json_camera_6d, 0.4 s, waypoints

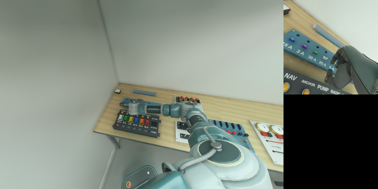R -26 110 820, 3 56 83, 29 -80 52, 7, tips 18 31 106, 18 63 108, 7 44 74, -10 40 66, -21 39 59. Base. Camera 750, 0 -66 -75
{"arm": {"position": [-0.026, 0.110, 0.820], "rotation": [-0.958, -0.219, 0.186, 0.285, -0.802, 0.524], "gripper": 0.007, "thumb": [0.018, 0.031, 0.106], "index": [0.018, 0.063, 0.108], "middle": [0.007, 0.044, 0.074], "ring": [-0.010, 0.040, 0.066], "little": [-0.021, 0.039, 0.059]}, "base": [0.000, 0.000, 0.000]}

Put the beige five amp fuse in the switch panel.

{"arm": {"position": [0.019, 0.091, 0.863], "rotation": [-0.958, -0.219, 0.186, 0.286, -0.803, 0.523], "gripper": 0.007, "thumb": [0.018, 0.031, 0.106], "index": [0.019, 0.062, 0.108], "middle": [0.006, 0.043, 0.074], "ring": [-0.010, 0.040, 0.065], "little": [-0.021, 0.039, 0.059]}, "base": [0.000, 0.000, 0.000]}
